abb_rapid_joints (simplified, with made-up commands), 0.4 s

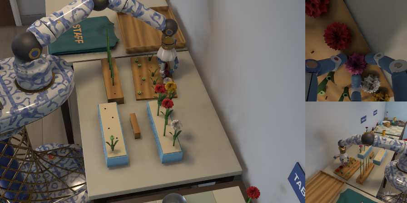R joints -11 69 -45 67 48 61 49, 641 -112 37, 0 0 -100, 9 -100 0, 37, tips 0 -27 147, 23 13 147, -23 13 146. Torso joints 566. Base. Camera -184 -1195 1225, 40 57 -72, 84 -54 4
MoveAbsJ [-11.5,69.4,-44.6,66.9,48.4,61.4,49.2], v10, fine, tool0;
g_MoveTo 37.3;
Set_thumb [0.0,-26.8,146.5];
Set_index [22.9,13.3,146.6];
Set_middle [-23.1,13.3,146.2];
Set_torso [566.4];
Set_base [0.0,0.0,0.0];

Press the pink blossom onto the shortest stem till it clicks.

MoveAbsJ [-13.5,64.0,-47.6,73.2,48.3,62.7,45.9], v150, fine, tool0;
g_MoveTo 22.0;
Set_thumb [0.0,-22.4,145.0];
Set_index [16.6,9.8,144.2];
Set_middle [-17.2,10.6,144.0];
